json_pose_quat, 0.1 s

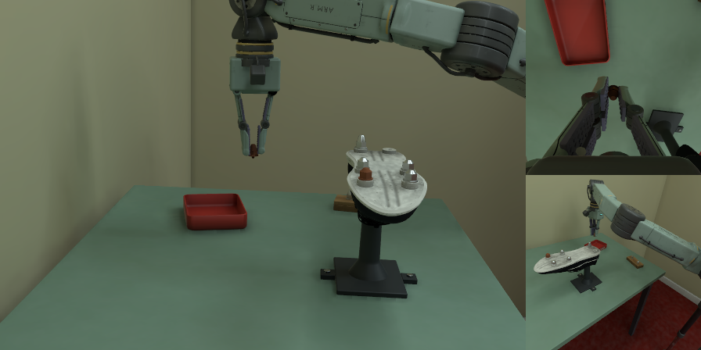R 821 -90 164, -1 1 -100, -98 20 1, 13. Base. Camera 1123 998 399, -27 -93 -25, -96 28 3
{"arm": {"position": [0.821, -0.090, 0.164], "rotation": [0.002, 0.632, -0.775, -0.005], "gripper": 0.013}, "base": [0.000, 0.000, 0.000]}

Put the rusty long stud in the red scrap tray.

{"arm": {"position": [0.849, -0.128, 0.133], "rotation": [0.001, 0.605, -0.796, -0.001], "gripper": 0.000}}
